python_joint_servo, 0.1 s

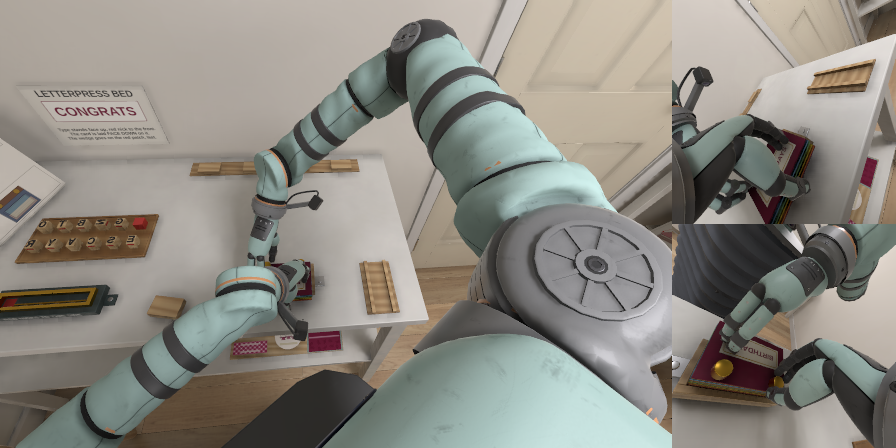R joints 92 54 -120 94 -39 47 61, 407 -167 866, 0 0 -100, -44 90 0, 17, tips 14 26 104, 18 55 105, 3 56 105. L joints 49 4 -68 97 48 -82 54, 321 -175 863, 1 -1 -100, -49 87 -2, 52, tips 13 -7 104, 18 -71 105, 4 -72 105. Torso joints 291. Base. Head -40 49. Camera 91 -51 1412, 45 -42 -79, -64 -77 5
right.servo_j([1.597, 0.944, -2.098, 1.637, -0.678, 0.818, 1.062])
right.gripper.move(0.017)
right.move_thumb(0.014, 0.026, 0.104)
right.move_index(0.018, 0.055, 0.105)
right.move_middle(0.003, 0.056, 0.105)
left.servo_j([0.855, 0.075, -1.189, 1.698, 0.835, -1.428, 0.936])
left.gripper.move(0.052)
left.move_thumb(0.013, -0.007, 0.104)
left.move_index(0.018, -0.071, 0.105)
left.move_middle(0.004, -0.072, 0.105)
torso.move(0.291)
base.move(0.000, 0.000, 0.000)
head.move(-0.698, 0.850)

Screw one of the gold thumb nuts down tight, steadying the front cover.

right.servo_j([1.619, 0.789, -2.117, 1.464, -0.830, 1.182, 0.637])
right.gripper.move(0.019)
right.move_thumb(0.014, 0.024, 0.104)
right.move_index(0.018, 0.056, 0.105)
left.servo_j([0.853, 0.070, -1.197, 1.668, 0.844, -1.418, 0.925])
left.gripper.move(0.055)
left.move_index(0.018, -0.072, 0.105)
left.move_middle(0.004, -0.076, 0.107)
torso.move(0.293)
head.move(-0.697, 0.851)
